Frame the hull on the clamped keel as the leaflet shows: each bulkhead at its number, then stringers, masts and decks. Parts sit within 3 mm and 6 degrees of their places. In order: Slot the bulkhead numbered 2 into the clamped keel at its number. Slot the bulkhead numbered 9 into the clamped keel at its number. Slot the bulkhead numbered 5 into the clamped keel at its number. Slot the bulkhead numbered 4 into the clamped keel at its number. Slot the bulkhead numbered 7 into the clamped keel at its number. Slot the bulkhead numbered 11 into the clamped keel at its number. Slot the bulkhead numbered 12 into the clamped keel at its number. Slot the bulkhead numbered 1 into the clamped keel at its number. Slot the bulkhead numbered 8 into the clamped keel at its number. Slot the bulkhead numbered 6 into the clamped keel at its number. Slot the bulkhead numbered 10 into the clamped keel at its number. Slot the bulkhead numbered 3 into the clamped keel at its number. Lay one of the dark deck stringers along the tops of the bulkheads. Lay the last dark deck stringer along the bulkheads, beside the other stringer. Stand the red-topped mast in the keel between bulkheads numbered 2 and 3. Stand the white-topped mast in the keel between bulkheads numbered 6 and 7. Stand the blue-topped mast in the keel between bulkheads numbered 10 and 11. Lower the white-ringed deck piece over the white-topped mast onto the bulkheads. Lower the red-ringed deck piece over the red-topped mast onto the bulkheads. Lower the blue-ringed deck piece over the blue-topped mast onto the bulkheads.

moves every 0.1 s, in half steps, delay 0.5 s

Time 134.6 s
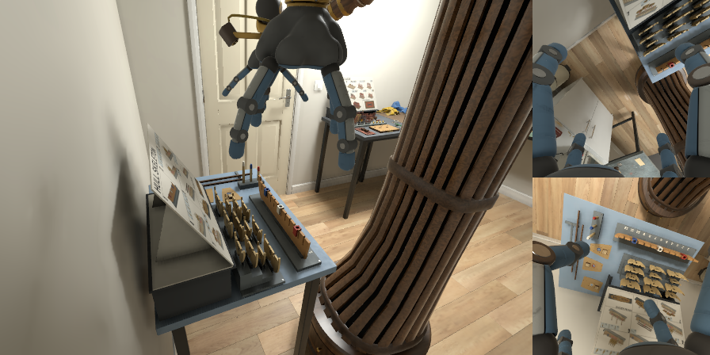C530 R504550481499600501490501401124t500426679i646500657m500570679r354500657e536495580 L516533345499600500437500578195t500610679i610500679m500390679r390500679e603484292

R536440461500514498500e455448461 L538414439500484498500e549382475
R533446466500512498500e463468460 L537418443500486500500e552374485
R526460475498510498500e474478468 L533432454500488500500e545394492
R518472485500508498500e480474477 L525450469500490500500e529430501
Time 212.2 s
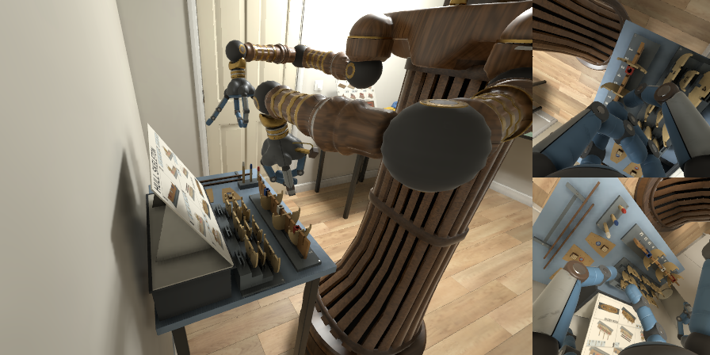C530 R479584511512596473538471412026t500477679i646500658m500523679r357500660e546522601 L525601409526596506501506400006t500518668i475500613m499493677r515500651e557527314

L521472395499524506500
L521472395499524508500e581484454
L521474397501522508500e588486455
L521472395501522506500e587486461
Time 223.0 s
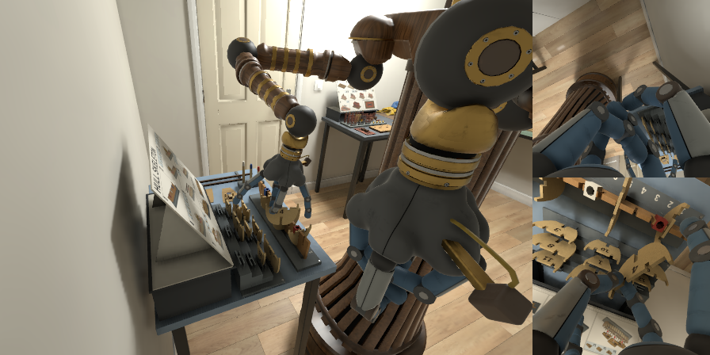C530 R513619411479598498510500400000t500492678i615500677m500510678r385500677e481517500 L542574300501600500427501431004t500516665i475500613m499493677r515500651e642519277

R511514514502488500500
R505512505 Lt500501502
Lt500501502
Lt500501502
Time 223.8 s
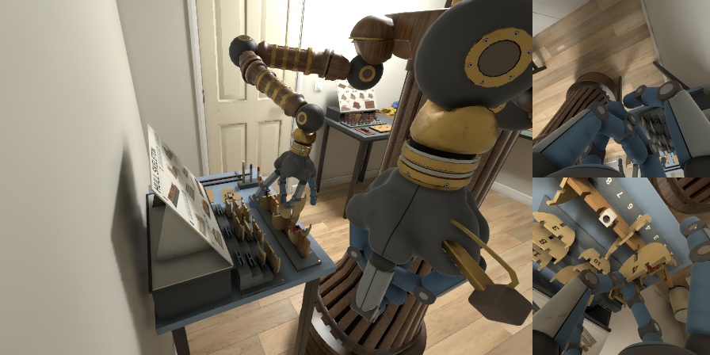C530 R521621420482598492540500408000t500492678i615500677m500510678r385500677e482515507 L542574300501600500427501431006t500518669i475500613m499493677r515500651e642519277

R503526504 Lt500499498
R503528504
R501530504 Lt500498498
R501528504 Lt500499498
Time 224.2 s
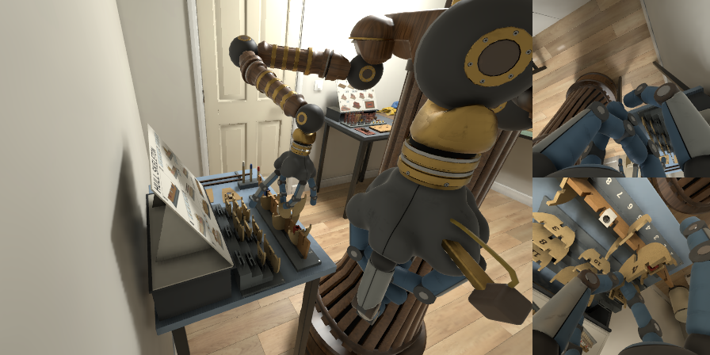C530 R521622420482598492540500408000t500492678i615500677m500510678r385500677e482516508 L542574300501600500427500431006t500518668i475500613m499493677r515500651e642519277

R503516504
R502504502
hold
hold
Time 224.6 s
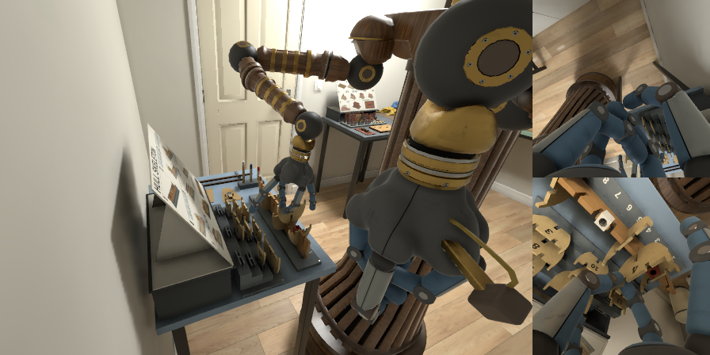C530 R521628420482598491540499408000t500492678i615500677m500510678r385500677e481521507 L542574300501600500427500431005t500517666i475500613m499493677r515500651e642519277

hold
R501502504
R501508504 Lt500500501
R500512502
R500510502e501502492 Lt500500501
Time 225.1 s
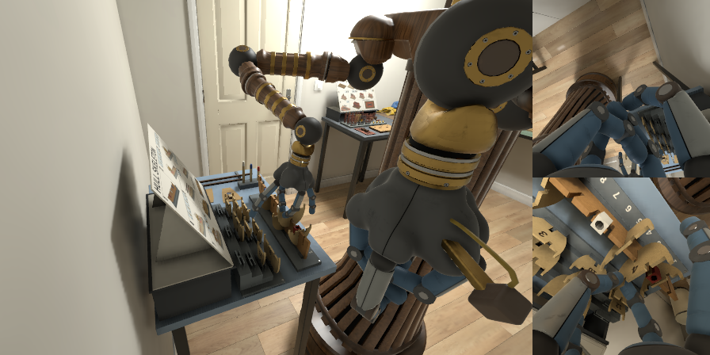C530 R521631420482598491540499408000t500492678i615500677m500510678r385500677e481523507 L542574300501600500427500431004t500516665i475500613m499493677r515500651e642519277

R500510502 Lt500501501
R500510502500498500500 Lt500501502
R503510504
R503510504500500500500 Lt500501502
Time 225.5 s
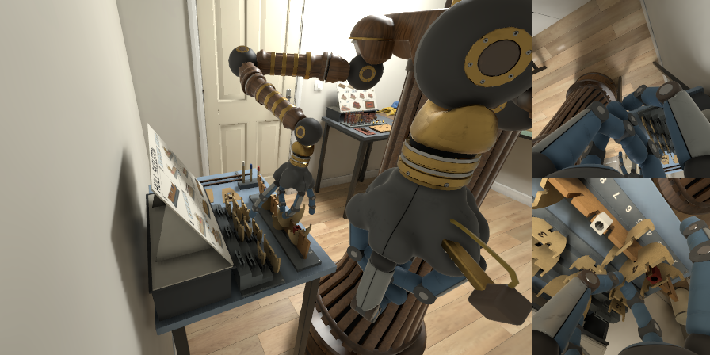C530 R521632420482598491540499408000t500492678i615500677m500510678r385500677e481525507 L542574300501600500427500431004t500516665i475500613m499493677r515500651e642519277

R500510502 Lt500501502
R500510502 Lt500501502
R503510504 Lt500501502
R503510504 Lt500500501
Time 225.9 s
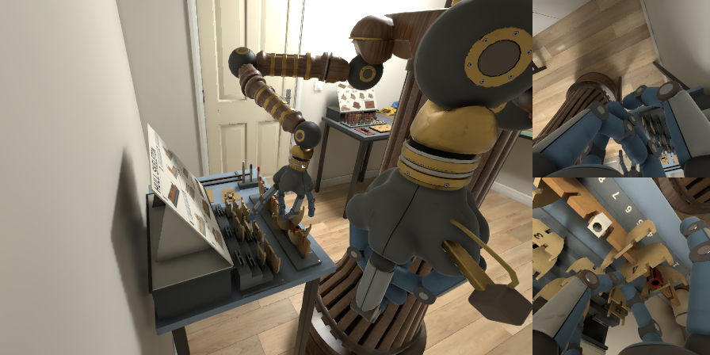C530 R521634420482598491541500409000t500492678i615500677m500510678r385500677e481525506 L542574300501600500427500431005t500517667i475500613m499493677r515500651e642519277

R500510502 Lt500499498
R500510502 Lt500500499
R502510502 Lt500501499
R502508502 Lt500500498
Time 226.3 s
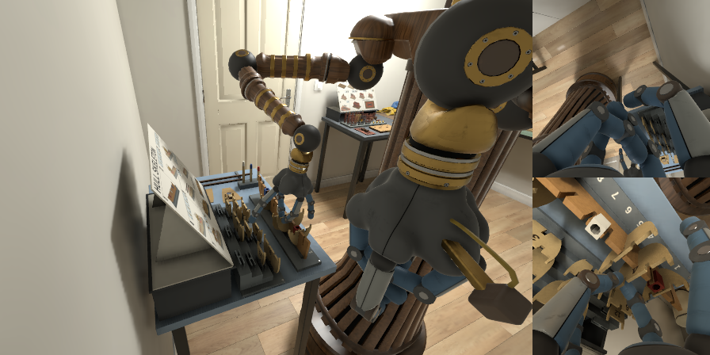C530 R521637420482598492540500408000t500492678i615500677m500510678r385500677e481527506 L542574300501600500427500431006t500518670i475500613m499493677r515500651e642519277

hold
R501498504 Lt500498498
Lt500498497
hold
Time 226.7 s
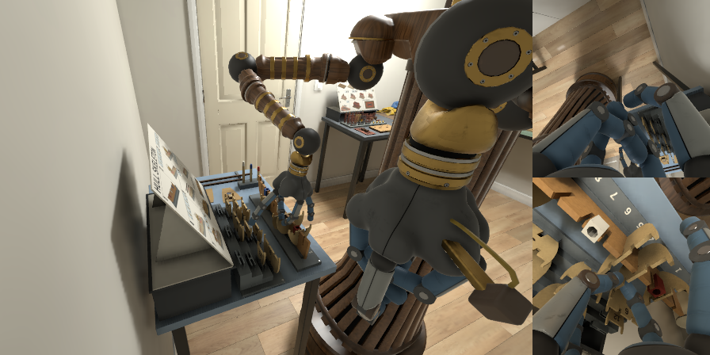C530 R521639420482598492540500409000t500492678i615500677m500510678r385500677e481529505 L542574300501600500427500431006t500518669i475500613m499493677r515500651e642519277

hold
Rt500510495m501485491
R500500502t500503499m500495498
Rt500499500m500501500
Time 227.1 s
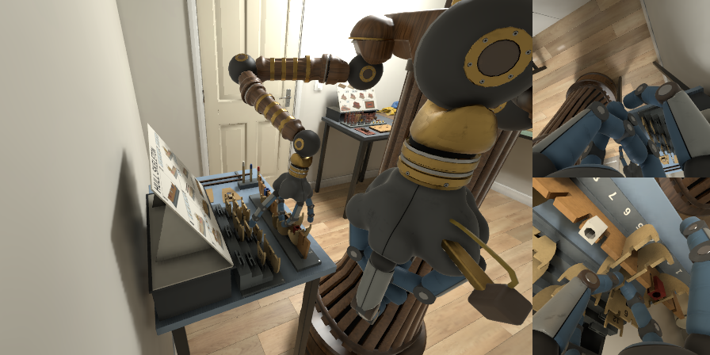C530 R521640420482598491540500409000t500492678i615500677m500510678r385500677e481530505 L542574300501600500427500431005t500517667i475500613m499493677r515500651e642519277

Rt500499499 Lt500500501
Rt500498499m500502499
Rt500498499m500502499
Rt500497500m500503500 Lt500501501
Rt500498500m500502500 Lt500501501
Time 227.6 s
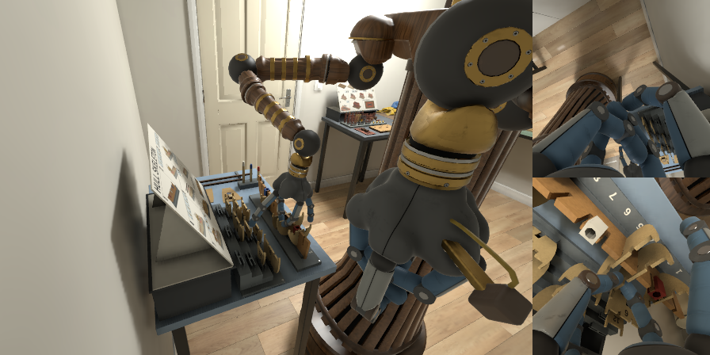C530 R521640420482598492540500409001t500491679i615500677m500511679r385500677e481530505 L542574300501600500427500431004t500516664i475500613m499493677r515500651e642519277

Rt500497501i515500492m500501501r485500492 Lt500501502
Ri517500491r483500491
R502494502i517500490m500501501r481500489 Lt500501502
R501476504i511500493r489500493
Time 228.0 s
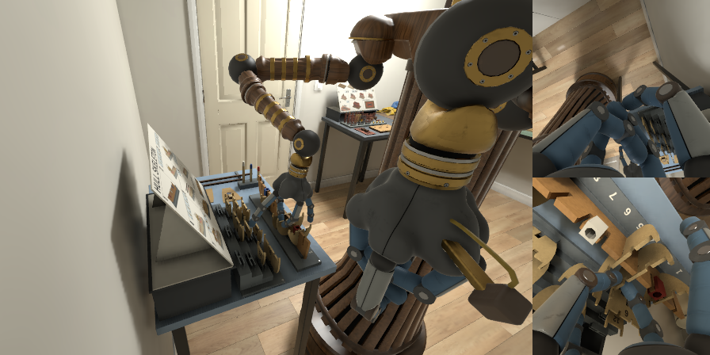C530 R521640420482598492540500409005t500488678i615500677m500513678r385500677e481530505 L542574300501600500427500431004t500516665i475500613m499493677r515500651e642519277

R499460504500504500500t500499500i508500494r492500494 Lt500501502
R486464502500516500500i509500494r492500494e501476508 Lt500500501e494504499
R474478504500528498500i508500494r492500494e502488510 Lt500499498
R466486504500534498500i506500495r494500495 Lt500500498
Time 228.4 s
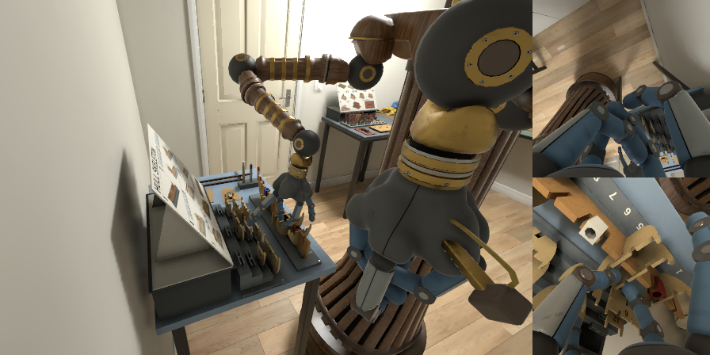C530 R521640420482598492540500409009t500486678i629500670m500515679r371500670e481530505 L542574300501600500427500431005t500517668i475500613m499493677r515500651e642519277

R464490504500536498500i503500497r497500497
R464488502498538498500i502500498 Lt500499498
R466490506498538498500i502500498r496500496
R464488504500538498500e500500512 Lt500498498
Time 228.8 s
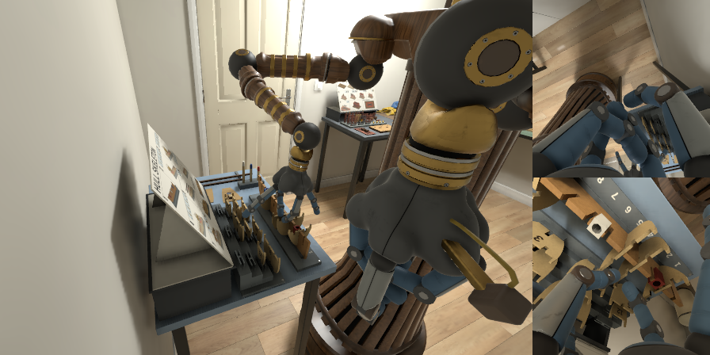C530 R519633420481598493533499405011t500485679i641500662m500515679r359500662e481525507 L542574300501600500427500431006t500518669i475500613m499493677r515500651e642520277

R464488504500538498500
R464490504500536498500r497500497
R466490504500536498500
R466488504500538498500
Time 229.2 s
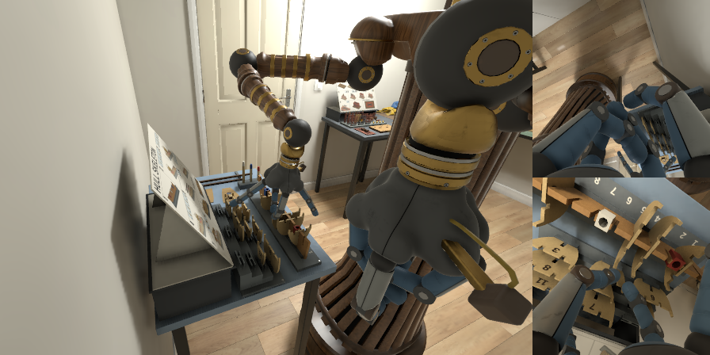C530 R511631421482598497505498400011t500484679i645500658m500515679r358500661e481527512 L542574300501600500427500431005t500517667i475500613m499493677r515500651e642520277

R464488504498538498500r497500497e501504508
R464490504498536498500e501500506
R465490506500536498500r497500497
R464488504500538498500r497500497 Lt500501501
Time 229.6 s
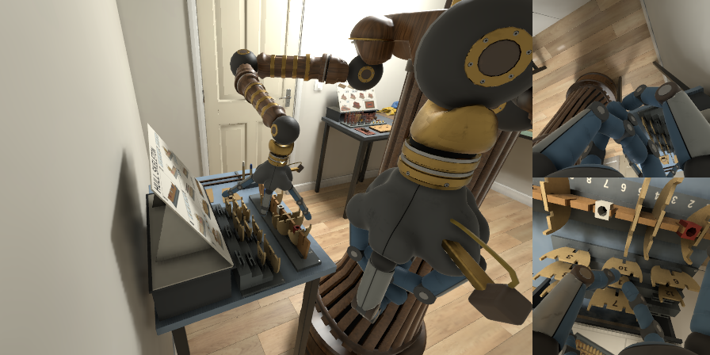C530 R503629421484599502476498403011t500484679i646500658m500515679r358500661e482527514 L542574300501600500427500431004t500516665i475500613m499493677r515500651e642520277

R464488504500538498500r497500497
R464490504498536498500r494500494 Lt500501501
R465490506498536498500e501504506 Lt500501501
R465488506500538498500e500496498 Lt500501501
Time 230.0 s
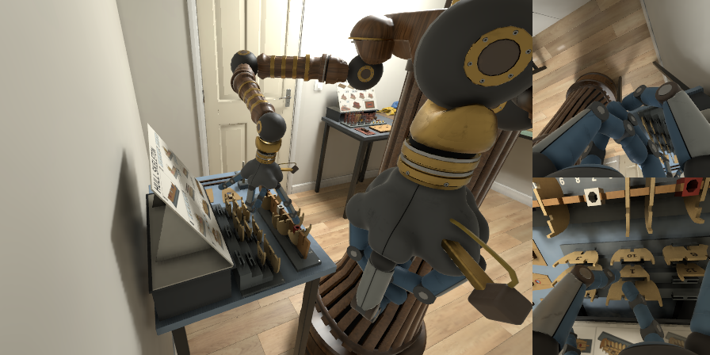C530 R495627422487599506449498414011t500484679i646500657m500515679r360500662e482528516 L542574300501600500427500431003t500516665i475500613m499493677r515500651e642519277

R466488504500538498500 Lt500501502
R466488504500536498500
R470494505500530500500 Lt500501502
R483510505500518500500 Lt500501502
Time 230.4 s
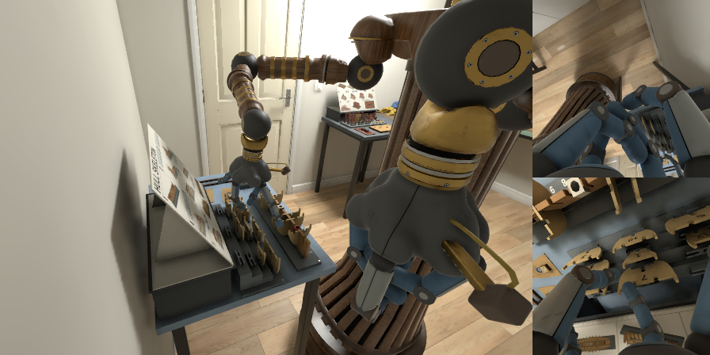C530 R487624422491599508427499432011t500484679i646500657m500515679r361500664e482529518 L542574300501600500427500431004t500516666i475500613m499493677r515500651e642519277

R494522503498508500500 Lt500501502
R500516502 Lt500500501
Lt500499498
Lt500500499
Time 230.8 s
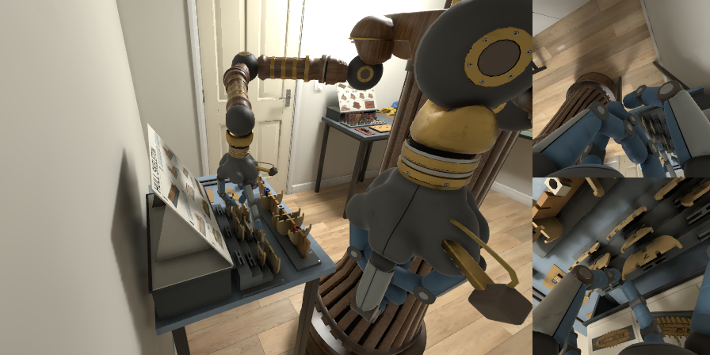C530 R479622423495599510411500455011t500484679i646500657m500515679r360500663e482529518 L542574300501600500427500431006t500518668i475500613m499493677r515500651e642519277

Lt500500499
R501502504 Lt500500498
R501510504
R502518502 Lt500499498
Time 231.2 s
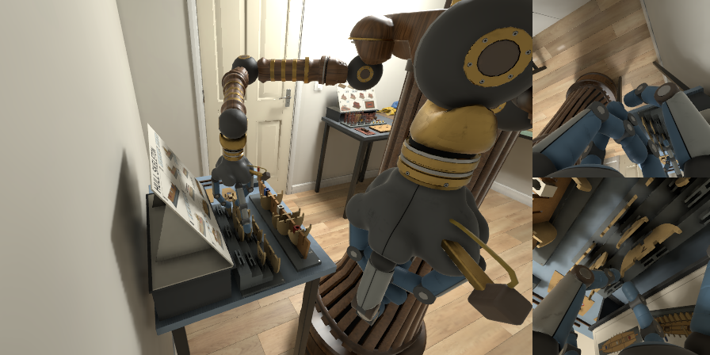C530 R478625423496599510408500461011t500484679i646500657m500515679r360500663e482532518 L542574300501600500427500431006t500518669i475500613m499493677r515500651e642519277

R502520502 Lt500498498
R502518502e499506492 Lt500498498
R502510502e499500494
Re499500496
R501498504
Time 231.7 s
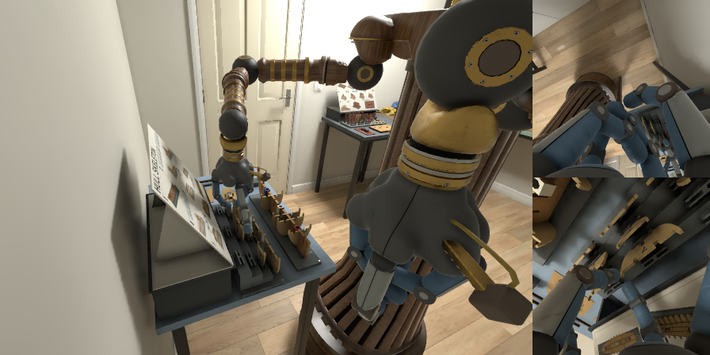C530 R478627423496599510408500460011t500484679i646500657m500515679r360500663e483533518 L542574300501600500427500431006t500518667i475500613m499493677r515500651e642520277

hold
hold
Rm500499500 Lt500501501
Rt500504500m500495500
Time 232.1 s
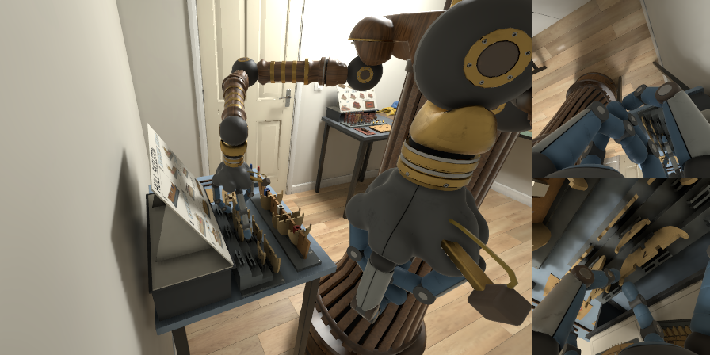C530 R478630423496599510408500460011t500484679i646500657m500515679r360500663e482534518 L542574300501600500427500431004t500516665i475500613m499493677r515500651e642519277

hold
Rt500505500m500495500 Lt500500501
Rt500505500m500494499 Lt500500501
Rt500503500m500499499 Lt500501502
Rt500505496i498500502m500491494r495500496
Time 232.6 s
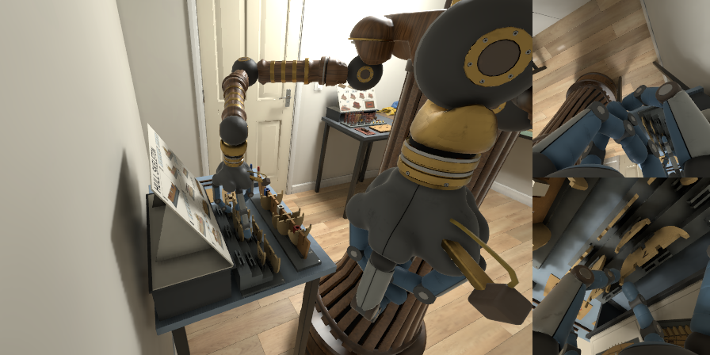C530 R478630423496599510408500460011t500484679i646500657m500515679r360500663e482534518 L542574300501600500427500431004t500516665i475500613m499493677r515500651e642520277

Rt500510492i494500505m500482488r499500499 Lt500501502
Rt500513490i492500506m500476484r504500503 Lt500501502
R503486504500498500500t500513492i492500506m500478486r508500506 Lt500501502
R503466504500496500500i492500506m500480487r507500505
